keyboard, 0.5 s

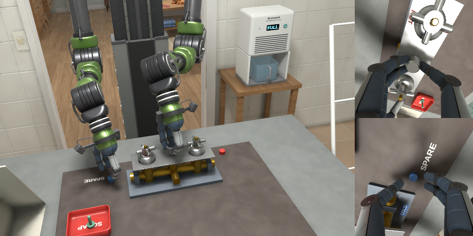R -232 638 773, -4 100 5, -61 -7 79, 40, tips 0 -29 146, 12 28 147, -12 28 147. L -39 564 778, -3 100 6, 46 7 -88, 16, tips 0 17 144, 12 -16 146, -12 -16 147. Base. Camera 693, -2 51 86, 100 4 0

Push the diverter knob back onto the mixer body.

L> a1 f13 x16 thumb 0 -9 -6 index 0 7 -5 middle 0 7 -5
